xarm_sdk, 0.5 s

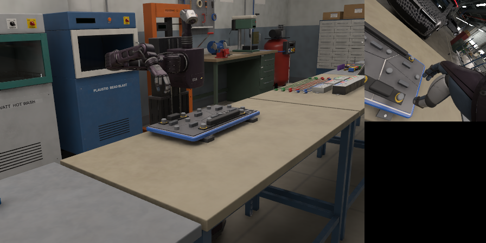R 263 -443 202, 0 0 -100, 98 -18 0, 50, tips 13 8 104, 20 71 105, 6 71 106, -8 34 55, -18 33 49. Base. Camera 1348 -1557 468, -63 73 -26, 76 65 -3
arm.set_servo_cartesian([262.5, -443.3, 201.6, 179.8, 0.1, 79.9])
arm.set_gripper_position(529)
arm.move_thumb(12.9, 7.9, 104.3)
arm.move_index(19.9, 70.7, 105.4)
arm.move_middle(5.5, 70.6, 105.6)
arm.move_ring(-8.3, 33.7, 55.2)
arm.move_little(-17.8, 32.6, 49.3)
base.move(0.0, 0.0, 0.0)

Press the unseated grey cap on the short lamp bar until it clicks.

arm.set_servo_cartesian([262.0, -443.5, 207.4, 179.9, 0.0, 79.9])
arm.set_gripper_position(530)
arm.move_thumb(12.8, 7.8, 104.2)
arm.move_index(19.8, 71.1, 105.3)
arm.move_middle(5.5, 70.9, 105.6)
arm.move_ring(-8.8, 33.7, 55.5)
arm.move_little(-17.7, 32.7, 49.7)
base.move(0.1, 0.0, 0.0)
